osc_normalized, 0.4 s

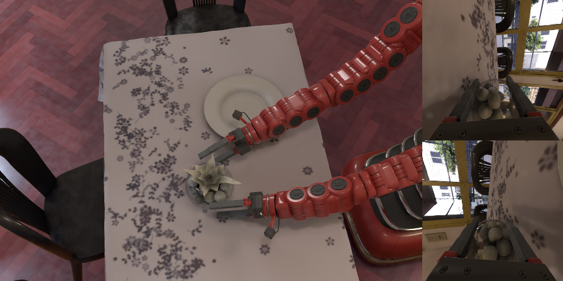R 863 -5 62, 94 23 -26, -26 0 -96, 62. L 863 163 60, 94 -23 -26, 26 -1 96, 62. Camera 959 744 1435, -8 -51 -86, -98 20 -3

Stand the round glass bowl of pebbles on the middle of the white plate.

[-0.010, 0.133, -0.005, -0.001, 0.002, -0.006, -0.55, 0.001, -0.131, 0.007, 0.000, 0.000, 0.000, -0.55]
